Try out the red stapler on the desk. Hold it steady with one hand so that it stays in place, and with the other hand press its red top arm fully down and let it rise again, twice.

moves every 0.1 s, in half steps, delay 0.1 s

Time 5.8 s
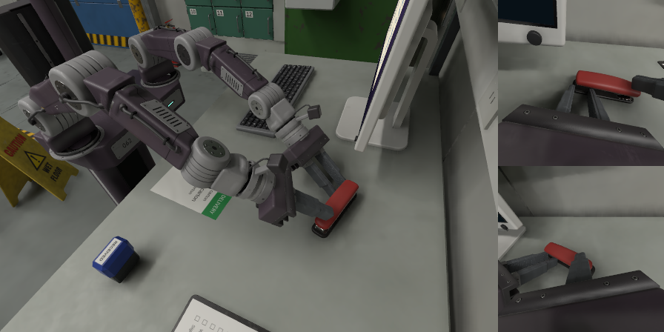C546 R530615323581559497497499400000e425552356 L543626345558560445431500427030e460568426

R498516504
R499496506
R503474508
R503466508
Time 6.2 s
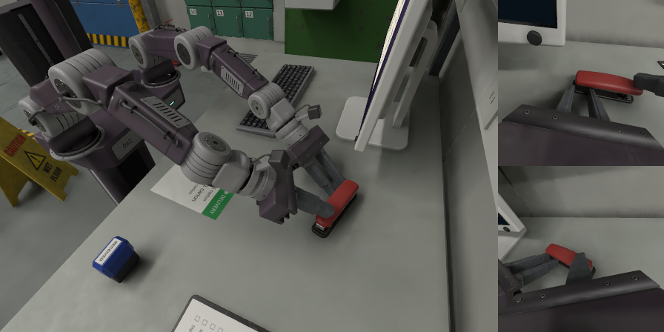C546 R531613324580560497497500400000e425551357 L543626345558560445431500427030e460567426

R501476504
R501488502
R497512502
R494530502
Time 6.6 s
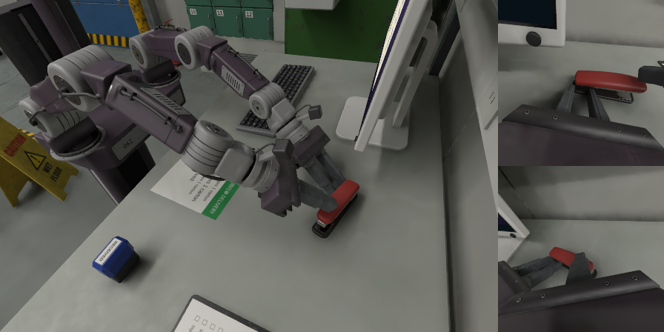C546 R531611324579562497497500400000e425550358 L543626345558560445431500428030e460567426

R492540499
R492546499
R493544500
R494536502
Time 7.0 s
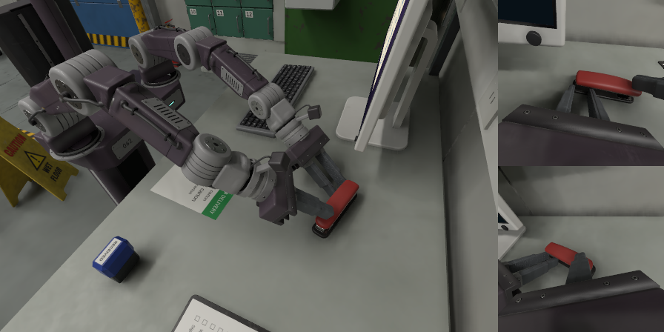C546 R530615323580560497497500400000e425552357 L543626345558560446431500427030e460568426

R495534504
R495530504
R498514504
R501494504
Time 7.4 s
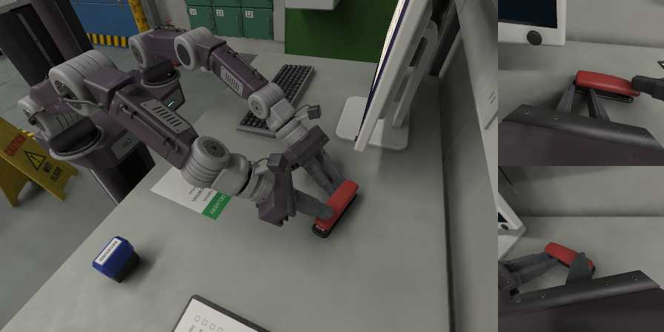C546 R530615323580559497497500400000e425552356 L543626345558560445431500427030e460568426

R502474506
R504466505
R502468503
R500470503
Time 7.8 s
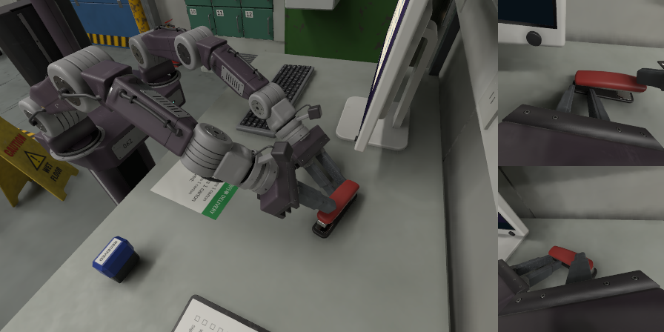C546 R531610324579561497497500400000e425550357 L543626345558560445431500428030e460567426

R498482504
R497492502
hold
hold
R492484503500500500540 L498498504499500498528
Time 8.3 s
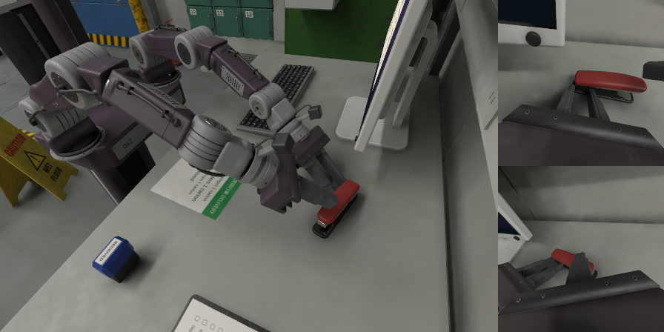C546 R531607324579562497497500400000e424549358 L543626345558560445431500427030e460567426

R485470503500500500540
R475460503500500500540 L496496505500500500500
R466456505500500500538 L493492508501500502500
R461454504 L483484517502500503500
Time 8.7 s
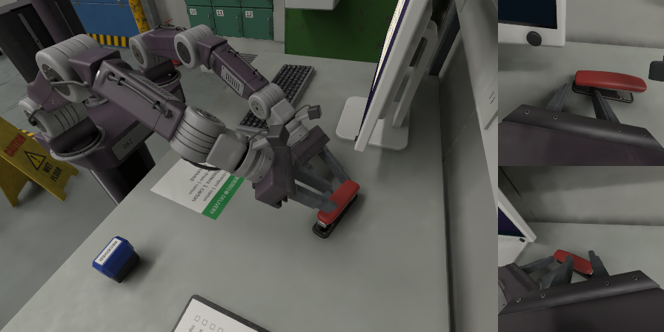C546 R529602324579562497497500400040e422544359 L543626345558560445431500428058e460566426

R458456503 L470472530506500505500
R458458503 L455458543509500509500
R458458503 L446448552510500510500
R458460503 L443444554511500512500
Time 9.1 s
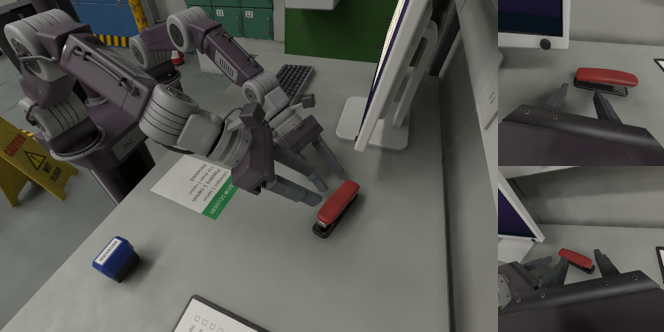C546 R520593325579561497496500400058e415535361 L537620351556564447431500428058e457554429

R459462505 L444444553511500512500
R466468505 L453448547511500512500
R474474502 L464456539509500509500
R487486502 L479474523505500506500
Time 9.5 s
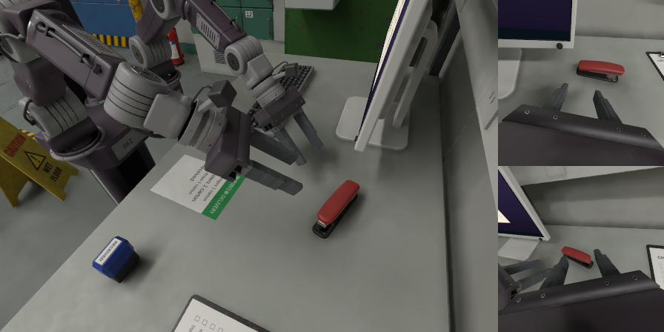C546 R511584325579561497496500400058e407527364 L525607362550572453431500428058e448535438

L491492509
hold
hold
hold
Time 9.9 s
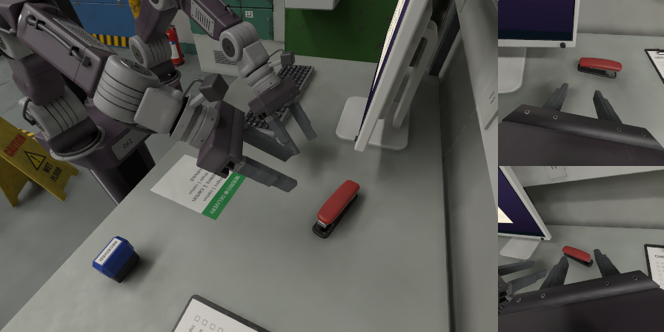C546 R511583325579562497497500400058e406527364 L524606364549574454431500428058e448534438

hold
hold
R498498501
hold
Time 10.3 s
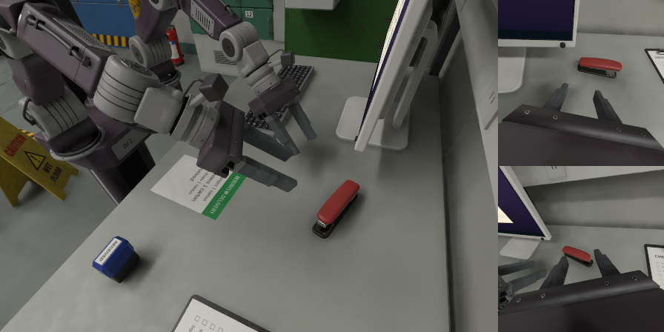C546 R510583325579562497497500400058e406527364 L524606364549574454431500428058e447534438

hold
hold
hold
hold
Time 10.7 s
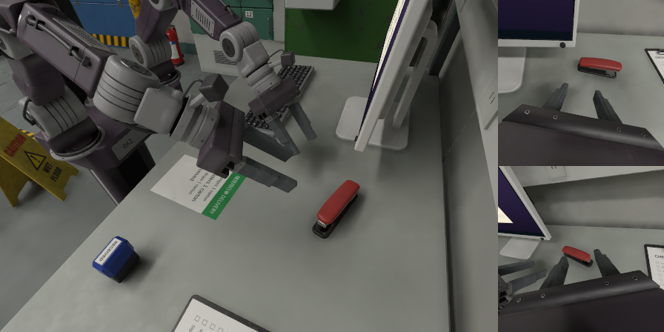C546 R510583325579562497497500400058e406527364 L524606364549574454431500428058e448534438

hold
hold
hold
hold
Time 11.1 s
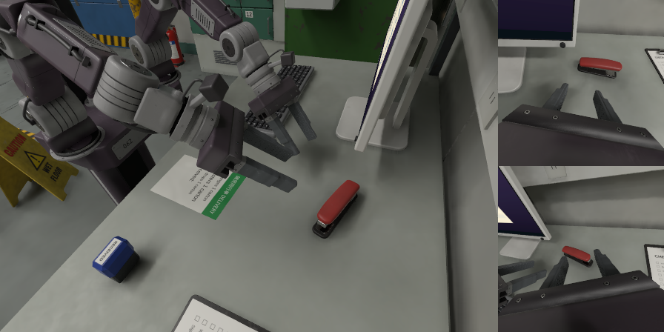C546 R510583325579562497497500400058e406527364 L524606364549574454431500428058e448534438

done
